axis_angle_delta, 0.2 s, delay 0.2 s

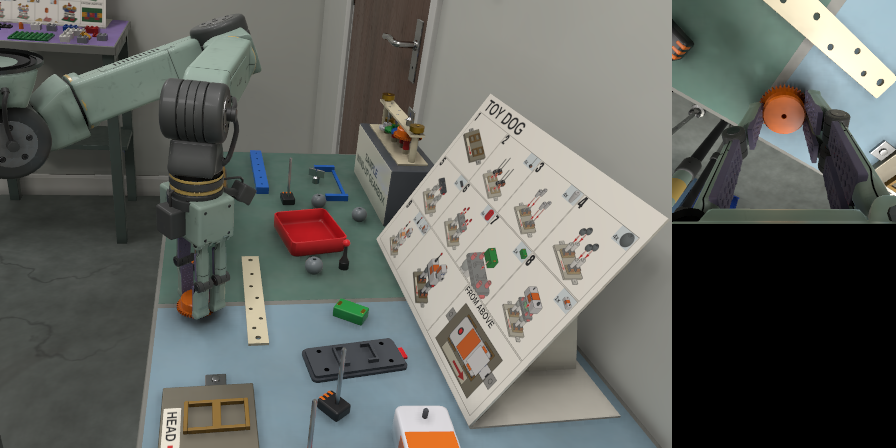R 436 -294 34, 0 0 -100, 36 -93 0, 39. Base. Camera 276 -950 497, 42 78 -46, 90 -43 10

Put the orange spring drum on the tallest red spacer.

position: 1.3 4.7 7.2; rotation: 0.00 -0.03 1.00 7.5; gripper: 3.0
base: 0.0 0.0 0.0
